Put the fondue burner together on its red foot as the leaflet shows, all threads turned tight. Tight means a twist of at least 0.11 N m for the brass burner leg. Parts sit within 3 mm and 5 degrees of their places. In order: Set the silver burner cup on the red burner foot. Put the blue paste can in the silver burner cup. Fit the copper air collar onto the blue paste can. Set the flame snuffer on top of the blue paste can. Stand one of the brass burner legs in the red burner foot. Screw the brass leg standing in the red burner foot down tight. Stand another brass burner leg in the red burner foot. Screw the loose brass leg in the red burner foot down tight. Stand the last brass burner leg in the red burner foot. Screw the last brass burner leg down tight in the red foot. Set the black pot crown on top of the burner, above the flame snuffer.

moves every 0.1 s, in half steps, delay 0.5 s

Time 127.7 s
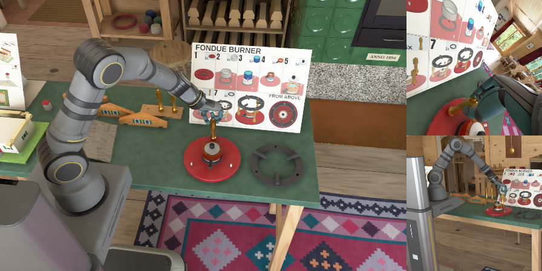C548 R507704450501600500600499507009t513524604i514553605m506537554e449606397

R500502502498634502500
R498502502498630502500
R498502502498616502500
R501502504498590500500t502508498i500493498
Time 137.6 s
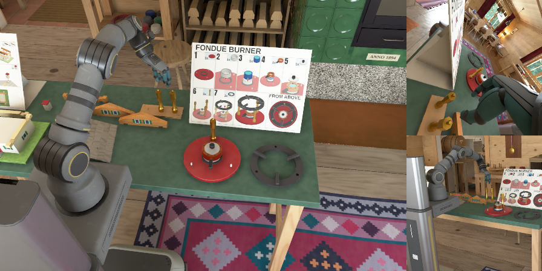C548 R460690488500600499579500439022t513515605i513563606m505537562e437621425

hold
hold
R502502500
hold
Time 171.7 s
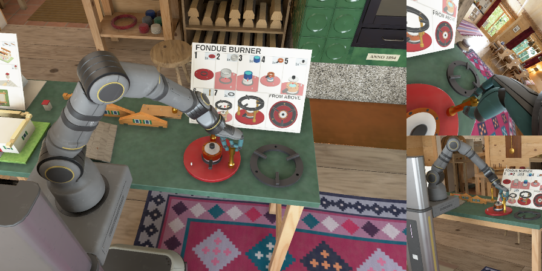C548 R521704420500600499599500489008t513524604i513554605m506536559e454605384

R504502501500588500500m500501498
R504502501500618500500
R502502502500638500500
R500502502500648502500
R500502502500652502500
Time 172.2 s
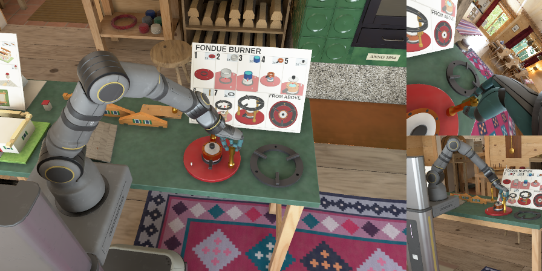C548 R521704420500600499599500486008t513524604i513554605m506536555e454605384

R500502502498654502500t503512497
R501502504498654502500
R501502506498650502500
R503502506498632500500
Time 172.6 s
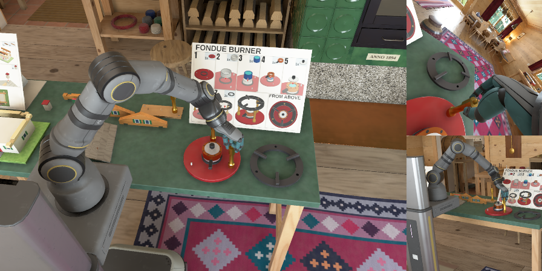C548 R522704420500600500578500438009t511523604i514552605m506537553e459610390

R503502506500604500500t502508498i501492497
R503502506500546500500t500502499i500497499
R503502504500486502500t499499500i500499500
R503502504500428502500t499498500i500501500
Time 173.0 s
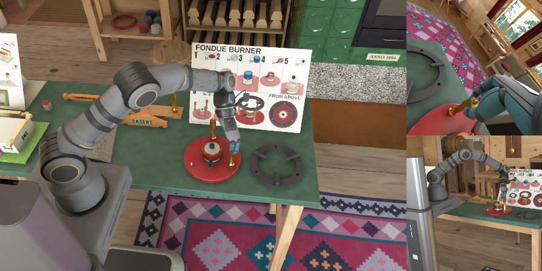C548 R522704419500600501509501400009t511524604i513553605m506537553e467624398

R505504503500386502500t499498500
R505504503500362500500
R504502501500350500500
R502502502500346500500
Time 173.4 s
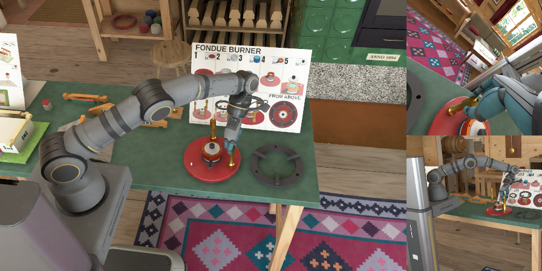C548 R521704420500600500451500413009t513524604i513555605m506537553e473637401

R502502502500346500500
R500502502498346500500i500501500m500500501
R498502502498350500500t501502500i499498500m500499510
R498502502500366500500t501502500
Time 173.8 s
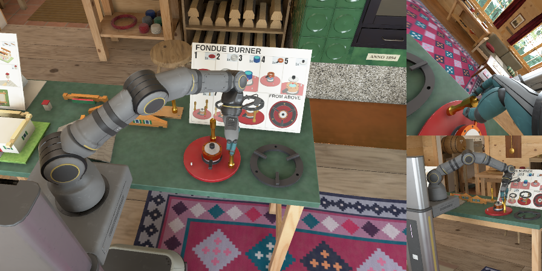C548 R521704420500600500494500400012t512522604i513556605m506537553e469627399

R496504501500394500500t501506499i500494499m500500506
R498504500500452502500t501510498i502491497m500501498
R500504500500512502500t501511497i502490496m500500497
R504504501500572502500t500511497i502488496m500500497
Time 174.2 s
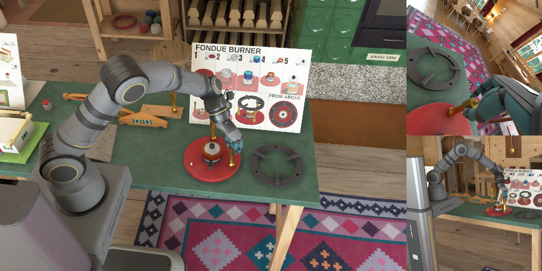C548 R522704420500600500568500427013t512521604i513556605m506537553e460612392

R504504501500614500500m500500497e528532539
R504502501500638500500
R502502502500648500500i501490497m500500497
R500502502498652500500
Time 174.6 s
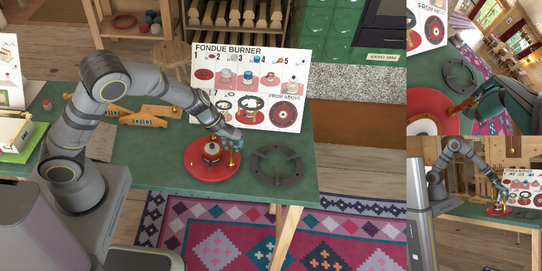C548 R521704420501600499598499479009t514524604i513554605m506537561e454605385

R498504502498654500500
R501504504498654500500t503512497m500500498
R501504504498650502500
R503502506500632502500
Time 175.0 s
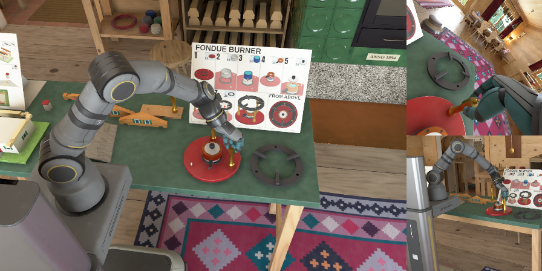C548 R522704420500600500578500438009t512523604i513553604m506537557e459610390

R503502506500604502500t502508498i501492498m500501499
R503502506500546502500t500503499i500497499m500501500
R503504504500486500500t499499500i500500499m500500501
R503504504500428500500t499498500i500501500
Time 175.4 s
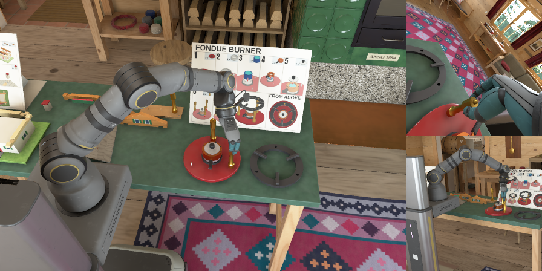C548 R522704420500600500509500400009t512524604i513553605m506537555e467624398

R505502503500388500500
R505502503500364500500t499499500
R504500501498352500500
R504502501498350500500
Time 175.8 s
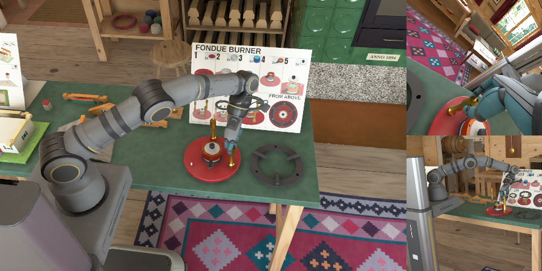C548 R521704420500600500451500413009t513524604i513554605m506537553e473637401

R502502502498348500500
R500502502500350500500
R498502502500352500500
R498502502500370500500
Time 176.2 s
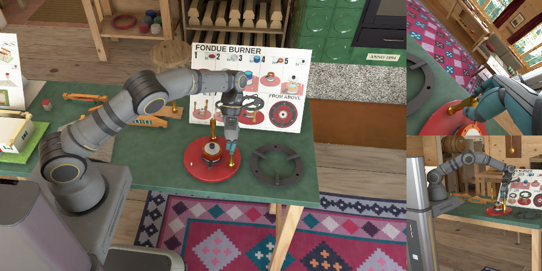C548 R521704420500600501493501400012t513523604i513557605m506537554e469627399

R498504500500392502500i500498500m499500508
R498504500500426502500t500500501i500496500
R500504500500454502500t500502500i500499500
R502502502500476500500t501507498i501495498m500500501
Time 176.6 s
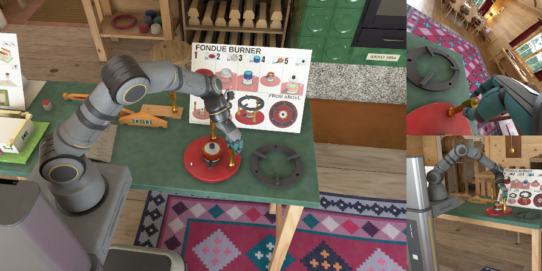C548 R522704420500600500567500425012t512522604i513556605m506537554e461613392

Rt501512497i501490497m500500497
Rt501511497i502489497
Ri502489497
Ri502489497m500500497
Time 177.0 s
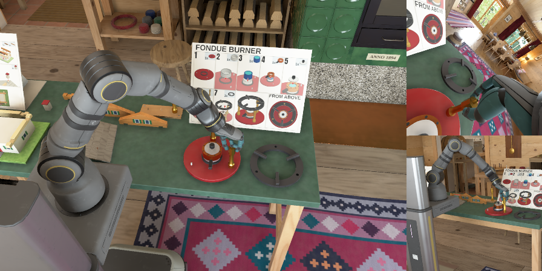C548 R521704420500600500598500478012t512522604i513555605m505536560e454605385

hold
Rt501511497m500500497
hold
Rm500500498
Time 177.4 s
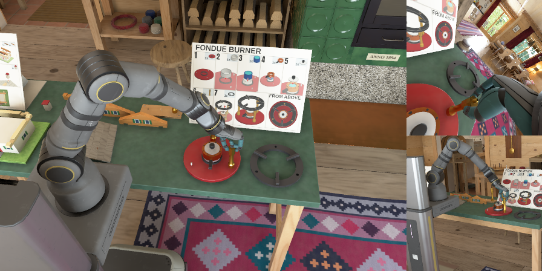C548 R521704420500600500599500489008t513525604i513554605m505537559e453605384

hold
R503500504m500501498
hold
hold
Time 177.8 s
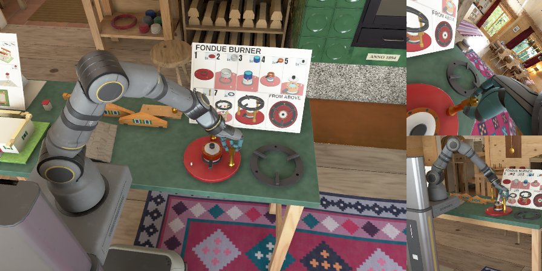C548 R521704420500600500599500489008t513524604i513554605m505537555e453605384

hold
R503502504500524500500
R505502503500552500500
R505502503500590500500
R505502503500620500500
R505500503500640500500
R502502502500650502500
R500502502498652502500t505512497
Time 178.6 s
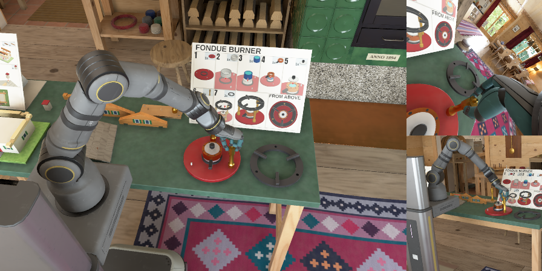C548 R521704420500600500599500487009t513525604i513554605m505538553e453605384

R500502502498654502500
R501502504498654502500
R503502506498650500500
R505502505498634502500
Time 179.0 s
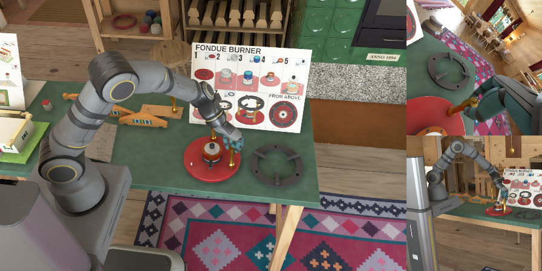C548 R522704420500600500579500438009t510524604i514553605m505538553e458610390

R505502505498606502500t503508498i500492498
R505502505500548502500t501502499i500497499
R505502503500488500500t499499500i500499500
R503502504500430500500t499498500i501500500
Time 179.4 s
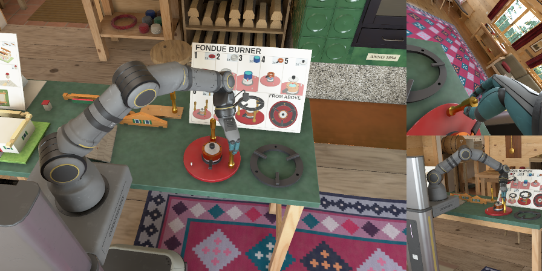C548 R522704420500600501510501401009t511524604i514554605m505538553e467623398

R502502502500388500500t499497500i500501500
R504502501498364500500i501500500
R504502501498352500500
R502502502498348500500i500499499
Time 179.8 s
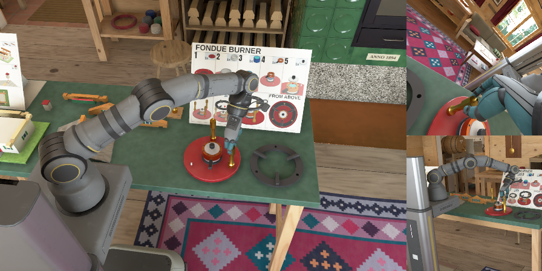C548 R521704420500600500452500412009t512525604i513555605m505538553e473637401

R500502502498348500500t501500500i500500499m500499504
R500502502500348502500i499501500m500499506
R498504502500350502500t501500500i499499500m500499508
R496504503500366502500i499497500m500500506
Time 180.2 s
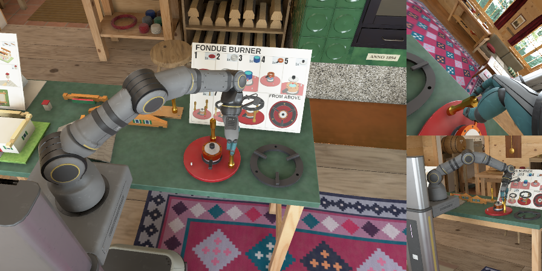C548 R522704420500600501495501400013t511522604i513557606m505538553e468626400

R496504501500394500500i500496500
R498504500500454500500t500500501i500496500
R500504502500514500500t500504500
R502504502500572502500t501509498i501493498m500500498
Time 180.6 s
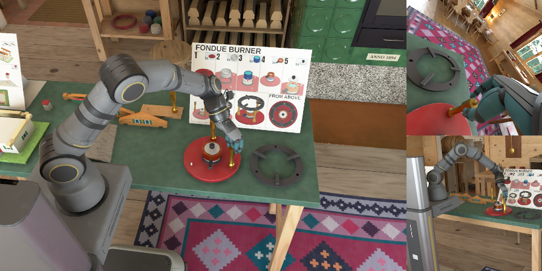C548 R522703420501600500568499427013t512521604i514557605m505537556e460612393

R503504504500612502500t501512496i502489496m500500497e528532539
R502504502500638500500t501511497
R502504502500648500500t501512497i501489497m500500497
R500504502498652500500t502513497
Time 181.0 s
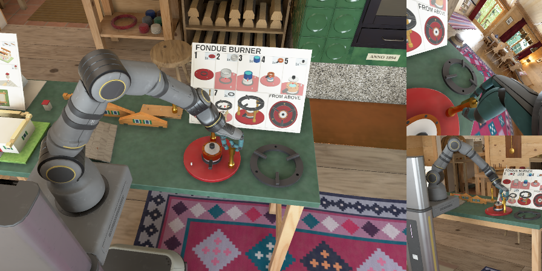C548 R522703420501600500598499479012t513521604i513554605m505537562e454605386

R501504504498654502500t503513497m500500497
R501504504498654502500
R501504506500650502500
R503504506500632500500t503511497m500500498
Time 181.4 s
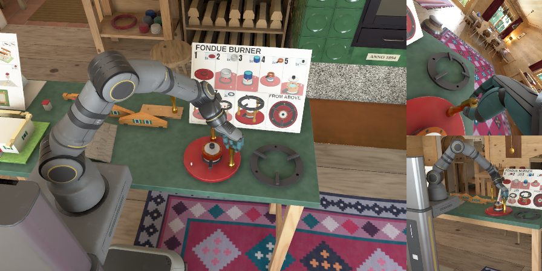C548 R522704420500600500578500438009t512523604i513552605m505537560e458610390

R503504507500606500500t502508498i501491497
R503504506498548502500t500502499i500497499m500500499
R503504506500490502500t499499500i500499500m500500501
R503504504500430502500t499498500i500501500
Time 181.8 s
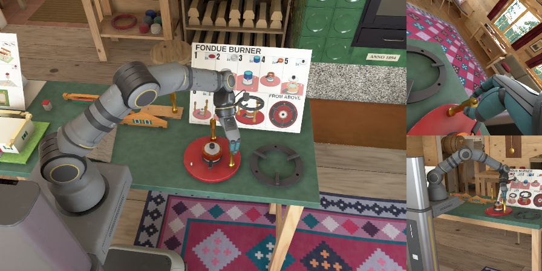C548 R522704420500600500510500400008t512524604i513553605m505537557e467623398

R503502504500390500500t499498500i500501500
R505502503500366500500t499498500i500501500
R505502503500354500500
R503502504500350500500
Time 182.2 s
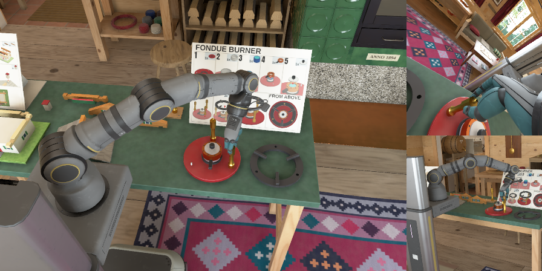C548 R522704420500600500452500412009t513524604i513555605m505537555e473637401

R502502502500350500500
R500502502498350500500i500501500m500500501
R498504502498354500500m500500502
R498504502500370500500t501500500
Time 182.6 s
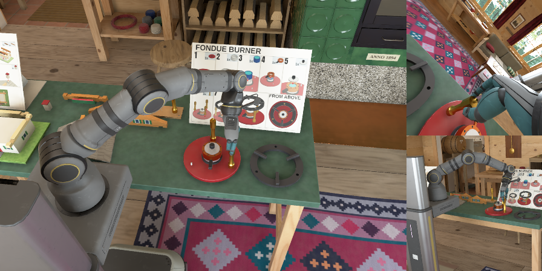C548 R521704420500600500494500400012t512522604i512557606m505537556e469627399

R496504501500392502500i500495499m500500506
R498504500500424502500t501503500m500500505
R500504500500454502500t501507499i501492498m500500502
Rt501511498i502490497m500500497
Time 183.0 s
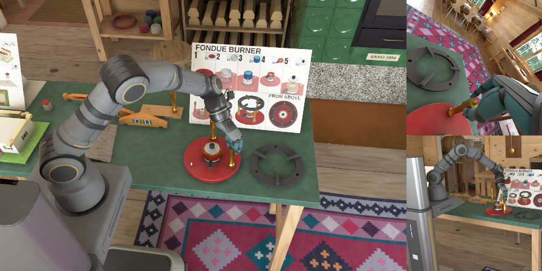C548 R522703420500600500567500426013t512521604i512557606m505537556e460612392

Rt501511497i502488496m500500497
Rm500500497
Rt500510497m500500497
Ri502488497
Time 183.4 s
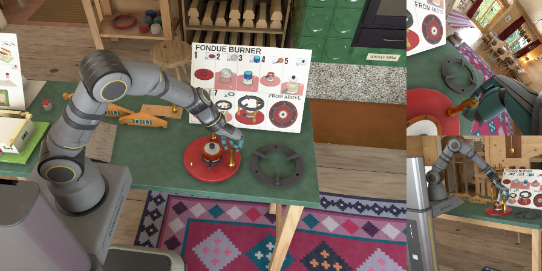C548 R522703420500600499598500478012t513521604i513555605m506536561e454605385

Rm500500497
R503502504500504500500
R503502504500524500500
R505502503500552500500m500500498
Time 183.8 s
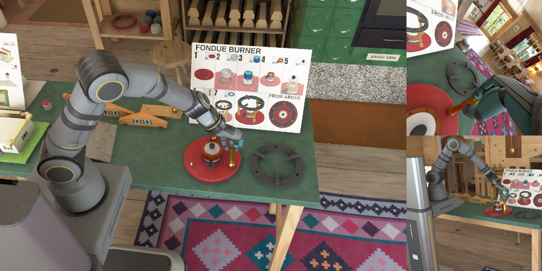C548 R521704420500600500599500488008t514524604i513554605m506537558e453604384

R505502503500588500500
R504502501500618500500
R502502502500638500500t502511497m500501499
R500504502500650500500
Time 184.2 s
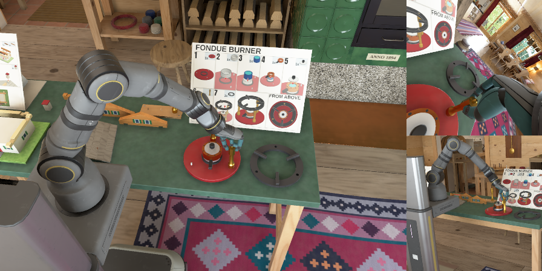C548 R521704420500600500599500487008t513524604i513554605m506537555e453604384

R500504502498654500500
R501504504498654502500
R501502504498654502500
R501502506500650502500
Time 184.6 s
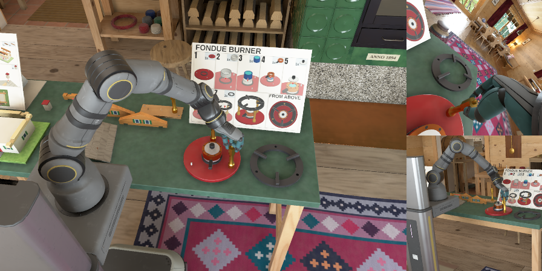C548 R522704420500600500584500445009t511523604i513552605m506537553e456608389

R503502507500634502500t504511497
R505504507500606502500t503508498i501492497
R505504505500548502500t500502499i500497499
R505504505500488500500t498499500i500499500
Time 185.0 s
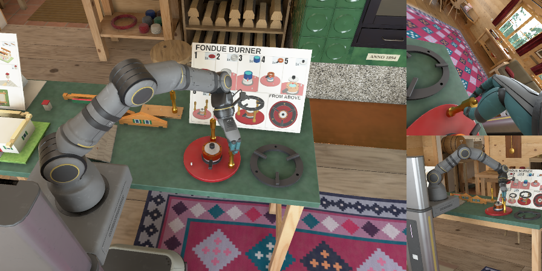C548 R522704419500600500519500402009t511523604i513553605m506538553e464619397

R505502503500428500500t498498500i500499500
R503502504500388500500t499497500i500501500
R505502503500362500500
R505502503500350500500t500499500
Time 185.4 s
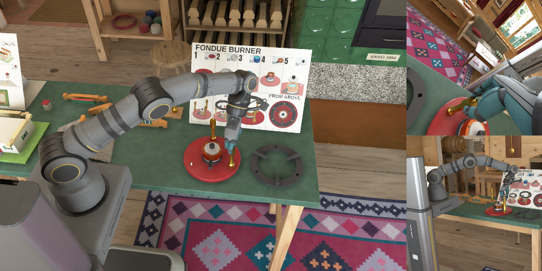C548 R521704420500600500453500412009t513524604i513554605m506538553e472635401

R502502502498346500500
R500502502498346500500
R500502502498346500500i500501500m500499504
R498504502500350500500t501502501i499497500m499499510
